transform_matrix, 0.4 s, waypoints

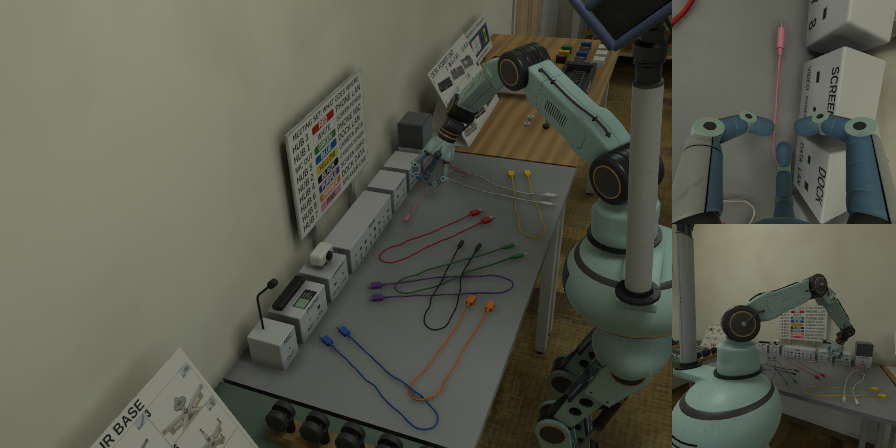R 567 -289 871, 37 33 -87, 88 -42 22, 25, tips 0 -20 132, 18 11 132, -18 10 133. Base. Camera -65 1486 1977, 40 -73 -55, -90 -42 -9
matrix: 0.290 0.883 0.368 0.567 0.847 -0.417 0.331 -0.289 0.446 0.216 -0.869 0.871; gripper: 0.025; thumb: 0.000 -0.020 0.132; index: 0.018 0.011 0.132; middle: -0.018 0.010 0.133
base: 0.000 0.000 0.000

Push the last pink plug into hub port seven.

matrix: -0.084 0.969 0.232 0.577 0.892 -0.030 0.451 -0.207 0.445 0.245 -0.862 0.847; middle: -0.018 0.010 0.132
